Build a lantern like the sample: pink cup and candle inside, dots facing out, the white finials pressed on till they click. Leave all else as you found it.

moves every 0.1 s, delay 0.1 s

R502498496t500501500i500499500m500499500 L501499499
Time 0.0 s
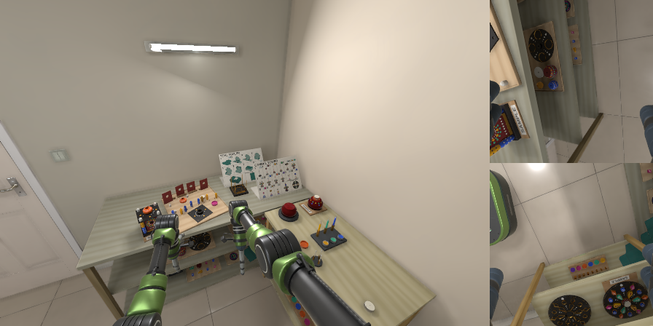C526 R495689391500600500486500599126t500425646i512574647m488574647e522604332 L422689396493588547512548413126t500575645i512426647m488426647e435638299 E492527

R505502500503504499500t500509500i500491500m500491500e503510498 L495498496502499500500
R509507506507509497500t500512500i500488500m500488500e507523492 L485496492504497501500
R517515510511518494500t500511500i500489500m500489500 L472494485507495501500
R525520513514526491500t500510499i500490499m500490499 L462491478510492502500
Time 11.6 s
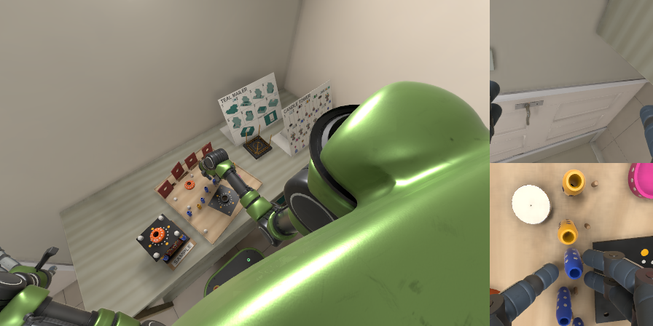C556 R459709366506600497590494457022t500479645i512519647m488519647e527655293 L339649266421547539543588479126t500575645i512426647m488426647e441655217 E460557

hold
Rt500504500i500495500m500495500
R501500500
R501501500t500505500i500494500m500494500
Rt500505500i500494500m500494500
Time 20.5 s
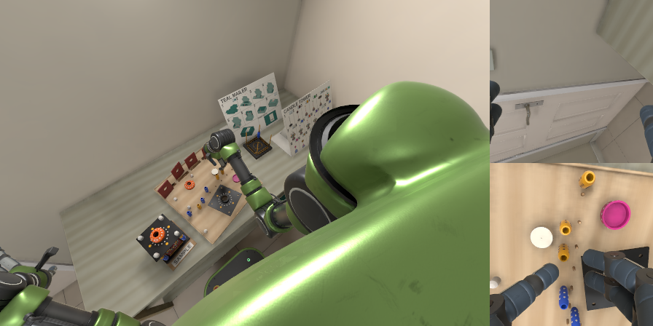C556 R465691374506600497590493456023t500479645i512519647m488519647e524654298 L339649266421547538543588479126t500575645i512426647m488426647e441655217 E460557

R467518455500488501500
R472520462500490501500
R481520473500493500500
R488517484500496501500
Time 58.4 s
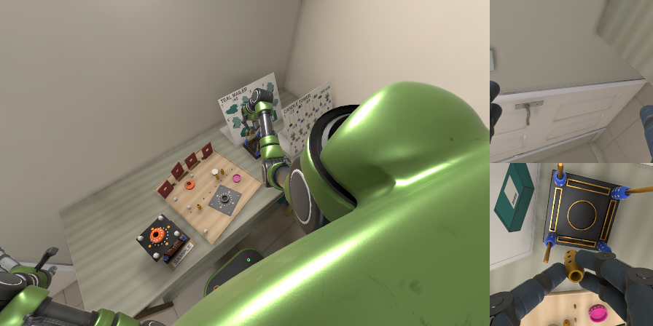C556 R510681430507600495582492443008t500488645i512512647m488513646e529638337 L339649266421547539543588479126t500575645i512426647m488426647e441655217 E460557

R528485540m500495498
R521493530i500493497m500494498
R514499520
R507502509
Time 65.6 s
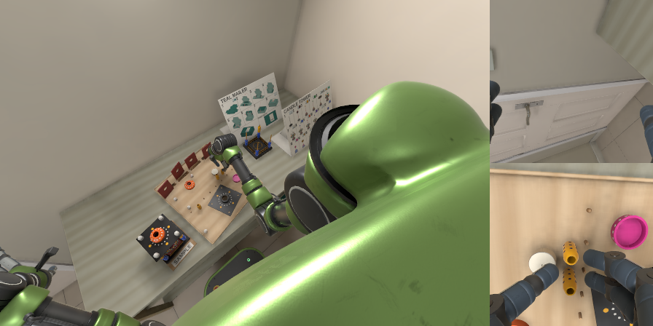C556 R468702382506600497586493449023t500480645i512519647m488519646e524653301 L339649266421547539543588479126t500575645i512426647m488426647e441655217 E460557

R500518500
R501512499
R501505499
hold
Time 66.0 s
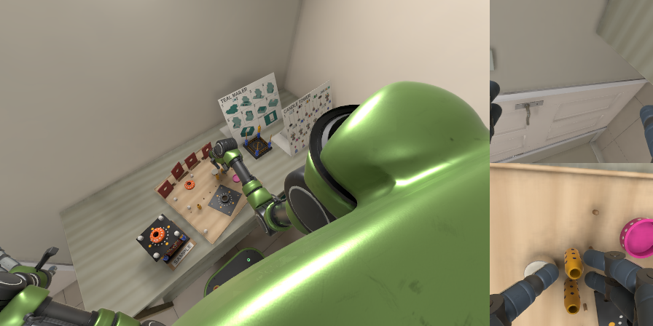C556 R468710382505600497586494450023t500480645i512519647m488519646e525653301 L339649266421547539543588479126t500575645i512426647m488426647e441655217 E460557

hold
Rt500503500i500496500m500497500
R500500500t500504500i500495500m500496500
R500501500t500504500i500495500
Rt500504500i500495500m500496500
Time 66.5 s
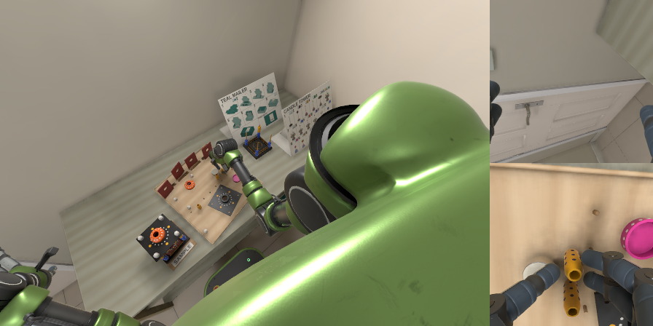C556 R468710382505600497586494450018t500482645i512517647m488517646e525653301 L339649266421547539543588479126t500575645i512426647m488426647e441655217 E460557

R501500499t500504500i500495500m500496500
R501498499t500504500i500495500m500496500
R501490499t500499500i500495500m500499500
R502481500t500501499i500499499
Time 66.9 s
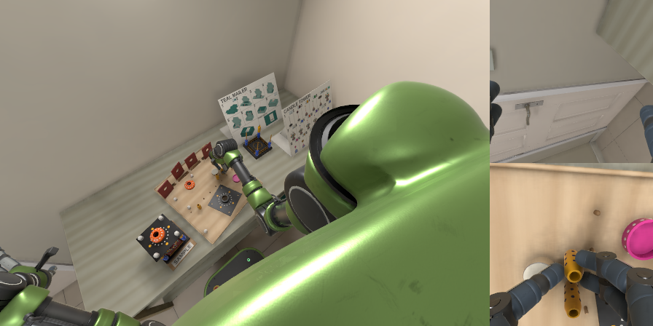C556 R468710382505600497586494450010t500485645i512512647m488514646e525653301 L339649266421547539543588479126t500575645i512426647m488426647e441655217 E460557

R509470505500499500500t500505498i500497498m500497499
R518464511500497500500t500509497i500496498m500495498
R529461518500495500500t500506498i500497499m500496499
R538463524499495500500i500496499
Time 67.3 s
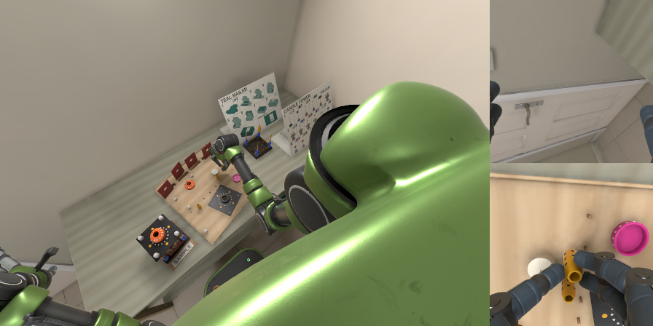C556 R471702384505600497587494451009t500486645i512511646m488513646e525653301 L339649266421547539543588479126t500575645i512426647m488426647e441655217 E460557

R544466528499494499500m500496498
R546469530500494499500i500495498m500495498
R547472530500493499500
R548473530500493499500t500505498
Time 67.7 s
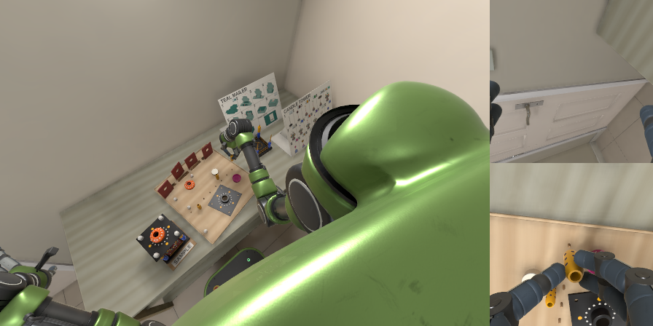C556 R485690393506600497590493457008t500487645i512511647m488513646e526652308 L339649266421547539543588479126t500575645i512426647m488426647e441655217 E460557

R549474531500493499500
R549475531499493499500
R549475531500493499500t500506498
R549475531500493499500m500495498
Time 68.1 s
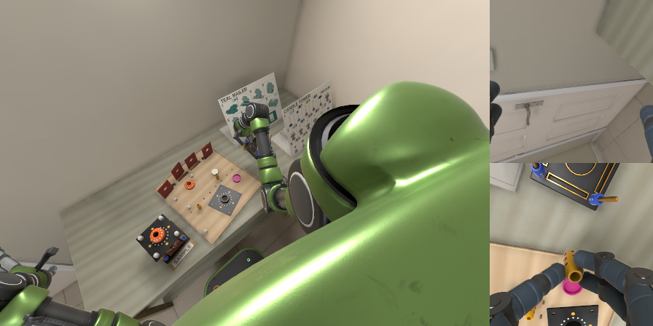C556 R502681404507600497594493465008t500487645i512511646m488513646e529649318 L339649266421547539543588479126t500575645i512426647m488426647e441655217 E460557

R549476531500493499500i500495498
R549478531500493499500
R550483531500493499500
R549489531500494499500
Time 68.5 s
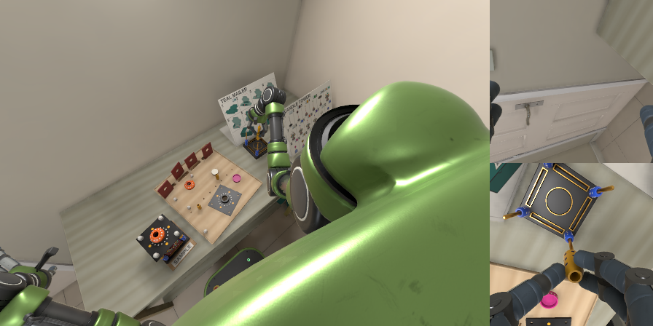C556 R519672415508600498596492474008t500487645i512511646m488513646e534643330 L339649266421547539543588479126t500575645i512426647m488426647e441655217 E460557

R543501527500494499500t500507498m500494498
R534511521
R521518512500497499500i500494498
R510517505
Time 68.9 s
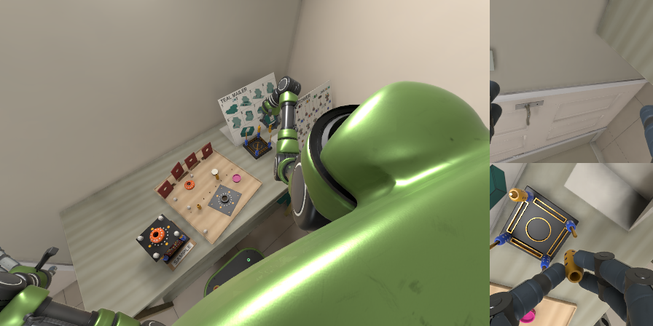C556 R533671425509600498598491480008t500487645i512511646m488513646e540636340 L339649266421547539543588479126t500575645i512426647m488426647e440655217 E460557

R503511500501499500500
R500505499
hold
hold
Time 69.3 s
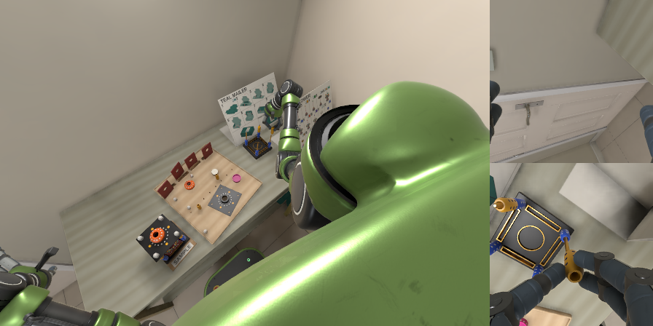C556 R537677427509600498598491482008t500487645i512511646m488513646e541636340 L339649266421547538543588479126t500575645i512426647m488426647e441655217 E460557

hold
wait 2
R499498498
hold
hold
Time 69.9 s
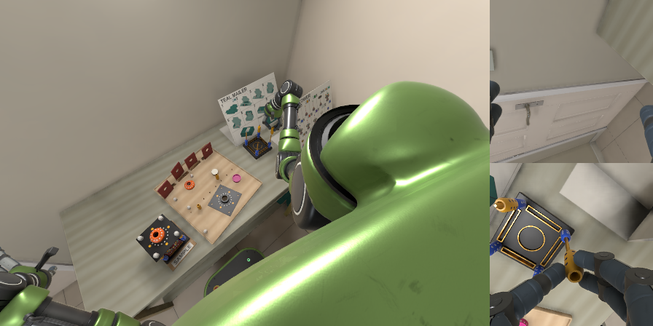C556 R537677427509600499598491482008t500487645i512511646m488513646e541636340 L339649266421547538543588479126t500575645i512426647m488426647e440655217 E460557

hold
R500499498500500501500
R499499498500500502500
R499501498
R500503499
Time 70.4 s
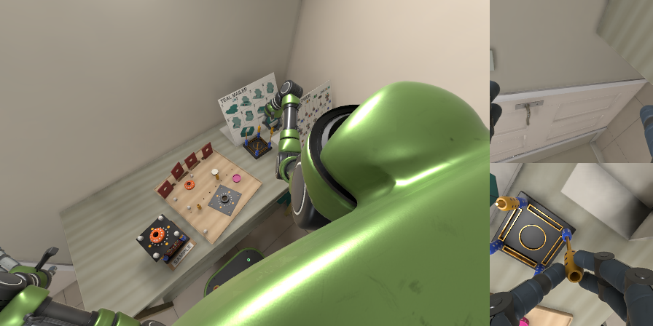C556 R537677427507600499598492482008t500487645i512511646m488513646e541636340 L339649266421547538543588479126t500575645i512426647m488426647e440655217 E460557

R500505499
R500507499
R500510499
R500515499
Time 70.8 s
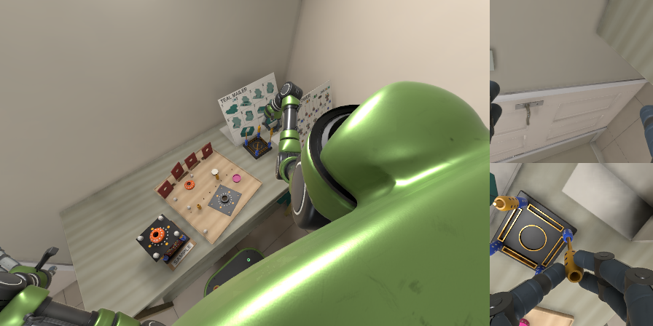C556 R537679427507600498598493482008t500487645i512511646m488513646e541636340 L339649266421547538543588479126t500575645i512426647m488426647e440655217 E460557

R500525499
R500534498
R500534498
R500528498501500500500
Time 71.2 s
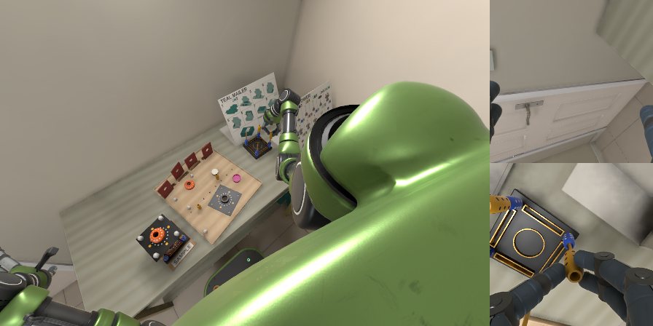C556 R537689427507600498598493482008t500487645i512511646m488513646e541637339 L339649266421547538543588479126t500575645i512426647m488426647e440655217 E460557

R500517499
hold
hold
hold
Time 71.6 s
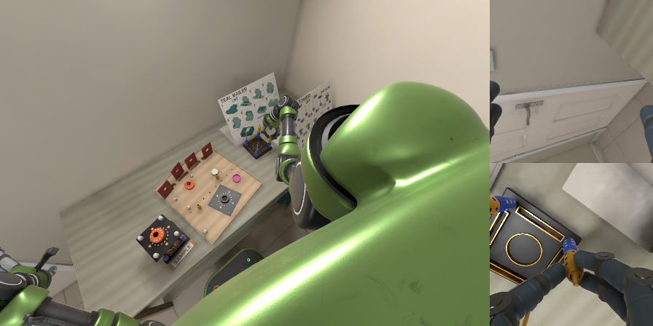C556 R537695427507600499598493482008t500487645i512511646m488513646e541637338 L339649266421547538543588479126t500575645i512426647m488426647e440655217 E460557

Rt500505498i500496499m500496499
R500498499t500502499i500499499m500498499
R500497499t500499500i500501500m500501500
R500495498t500498500i500502500m500502500
R500488498t500497500i500503500m500503500
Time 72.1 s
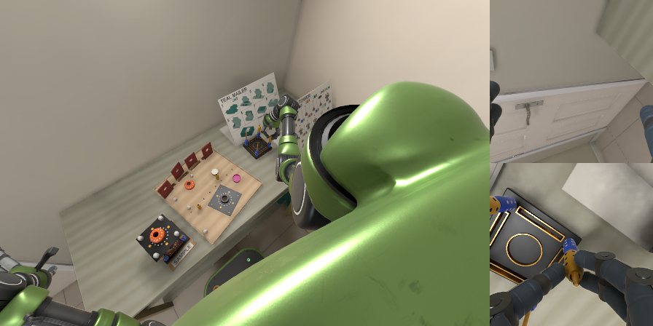C556 R537695427507600499598493482009t500486645i512511647m488514646e541637338 L339649266421547538543588479126t500575645i512426647m488426647e440655217 E460557

R499479498t500496500i500504500m500504500
R494469495t500495500i500507500m500505500
R487464489i500505500m500503500
R474468479
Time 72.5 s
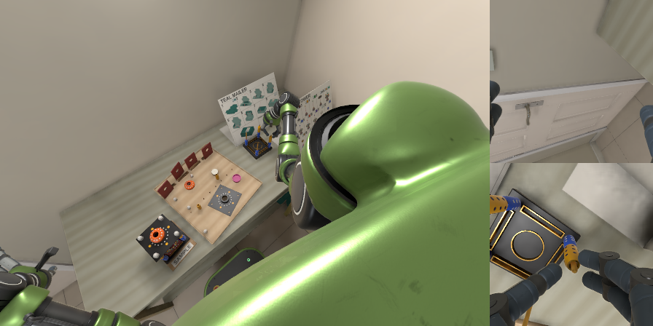C556 R536689427507600499598493482018t500482645i512516647m488518646e541637338 L339649266421547538543588479126t500575645i512426647m488426647e440655217 E460557

R462477471
R453489465
R448498462
R447506461
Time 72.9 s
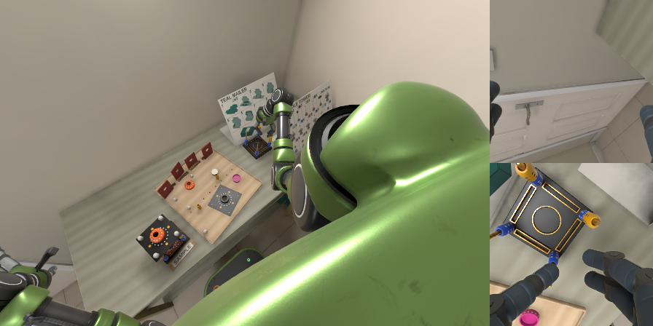C556 R524680418507600500598493482022t500480645i512519647m488519646e536642331 L339649266421547538543588479126t500575645i512426647m488426647e440655217 E460557

R448510461
R449512461
R449513461
R448513461
